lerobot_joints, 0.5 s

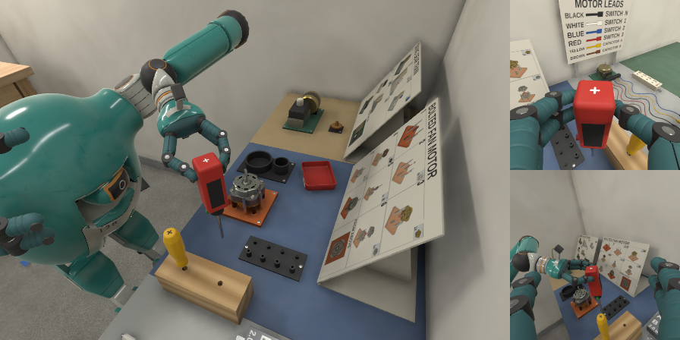R joints 61 69 41 132 109 -71 114, 385 -197 1212, 53 85 -9, 83 -53 -16, 126, tips 0 -75 146, 12 74 147, -12 74 147. L joints 139 75 -75 144 -127 62 -6, 462 2 1085, 74 -56 -38, -61 -79 -1, 35, tips 0 26 145, 12 -27 146, -12 -27 146. Torso joints 349. Base. Camera 697 -286 1387, -33 68 -66, 92 39 -6
{"right_j1.pos": 61.3, "right_j2.pos": 69.2, "right_j3.pos": 40.9, "right_j4.pos": 131.8, "right_j5.pos": 109.1, "right_j6.pos": -71.1, "right_j7.pos": 114.1, "right_grip.pos": 100, "right_thumb_x.pos": 0.0, "right_thumb_y.pos": -74.9, "right_thumb_z.pos": 145.6, "right_index_x.pos": 11.5, "right_index_y.pos": 73.6, "right_index_z.pos": 146.7, "right_middle_x.pos": -11.5, "right_middle_y.pos": 73.6, "right_middle_z.pos": 146.7, "left_j1.pos": 139.1, "left_j2.pos": 74.6, "left_j3.pos": -75.2, "left_j4.pos": 143.9, "left_j5.pos": -126.9, "left_j6.pos": 61.7, "left_j7.pos": -6.2, "left_grip.pos": 28, "left_thumb_x.pos": 0.0, "left_thumb_y.pos": 25.7, "left_thumb_z.pos": 144.7, "left_index_x.pos": 11.5, "left_index_y.pos": -26.9, "left_index_z.pos": 146.4, "left_middle_x.pos": -11.5, "left_middle_y.pos": -26.5, "left_middle_z.pos": 146.4, "t1.pos": 348.8, "forward.pos": 0.0, "left.pos": 0.0, "turn_left.pos": 0.0}

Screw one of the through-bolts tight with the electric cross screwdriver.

{"right_j1.pos": 61.4, "right_j2.pos": 69.3, "right_j3.pos": 40.8, "right_j4.pos": 131.8, "right_j5.pos": 109.1, "right_j6.pos": -71.0, "right_j7.pos": 114.2, "right_grip.pos": 100, "right_thumb_x.pos": 0.0, "right_thumb_y.pos": -74.9, "right_thumb_z.pos": 145.6, "right_index_x.pos": 11.5, "right_index_y.pos": 73.6, "right_index_z.pos": 146.8, "right_middle_x.pos": -11.5, "right_middle_y.pos": 73.6, "right_middle_z.pos": 146.8, "left_j1.pos": 114.6, "left_j2.pos": 89.1, "left_j3.pos": -51.9, "left_j4.pos": 142.1, "left_j5.pos": -106.2, "left_j6.pos": 42.7, "left_j7.pos": -40.2, "left_grip.pos": 16, "left_thumb_x.pos": 0.0, "left_thumb_y.pos": -5.5, "left_thumb_z.pos": 129.9, "left_index_x.pos": 11.5, "left_index_y.pos": -0.9, "left_index_z.pos": 136.9, "left_middle_x.pos": -11.5, "left_middle_y.pos": 0.5, "left_middle_z.pos": 136.4, "t1.pos": 348.6, "forward.pos": -0.1, "left.pos": -0.1, "turn_left.pos": 0.0}
